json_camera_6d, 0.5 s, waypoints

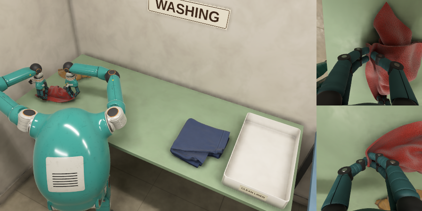R -588 -73 1955, -6 73 68, -95 -25 19, 0, tips 0 -7 146, 12 5 148, -12 6 147. L -788 -63 1949, -3 73 68, 23 -66 72, 1, tips 0 12 146, 12 -6 147, -12 -7 147. Base. Camera 1297, 3 -75 -66
{"right": {"position": [-0.588, -0.073, 1.955], "rotation": [-0.307, 0.633, -0.710, -0.950, -0.252, 0.186], "gripper": 0.000, "thumb": [0.000, -0.007, 0.146], "index": [0.012, 0.005, 0.148], "middle": [-0.012, 0.006, 0.147]}, "left": {"position": [-0.788, -0.063, 1.949], "rotation": [-0.973, -0.176, 0.151, 0.230, -0.659, 0.716], "gripper": 0.001, "thumb": [0.000, 0.012, 0.146], "index": [0.012, -0.006, 0.147], "middle": [-0.012, -0.007, 0.147]}, "base": [0.000, 0.000, 0.000]}

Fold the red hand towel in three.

{"right": {"position": [-0.587, -0.111, 1.922], "rotation": [-0.573, 0.561, -0.597, -0.813, -0.483, 0.327], "gripper": 0.000, "thumb": [0.000, 0.012, 0.137], "index": [0.012, -0.012, 0.140], "middle": [-0.012, -0.008, 0.141]}, "left": {"position": [-0.786, -0.115, 1.917], "rotation": [-0.986, -0.140, 0.091, 0.164, -0.715, 0.680], "gripper": 0.000, "thumb": [0.000, -0.006, 0.137], "index": [0.012, 0.006, 0.141], "middle": [-0.012, 0.007, 0.141]}, "base": [0.000, 0.000, 0.000]}
